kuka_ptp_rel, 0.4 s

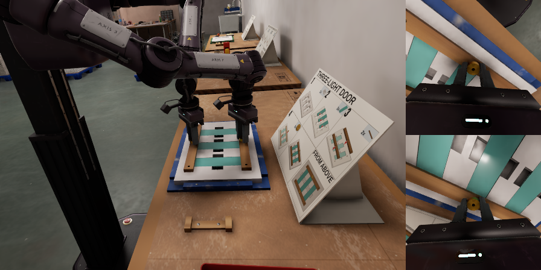R joints 53 -6 -57 38 -75 -49 86, 523 32 47, -1 0 -100, -50 87 0, 25. L joints 87 9 -130 102 -51 -10 -150, 346 37 47, 0 0 -100, -50 86 0, 25. Torso joints 807. Base. Camera 465 -772 489, -9 88 -46, 99 5 -9

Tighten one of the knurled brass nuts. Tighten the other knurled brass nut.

R: PTP_REL {A1 0.01, A2 -0.43, A3 0.70, A4 -0.82, A5 0.29, A6 -0.57, A7 2.57}
R: GRIP(37.0)
L: PTP_REL {A1 0.37, A2 -0.22, A3 -0.49, A4 0.03, A5 0.55, A6 0.33, A7 -3.14}
L: GRIP(37.0)
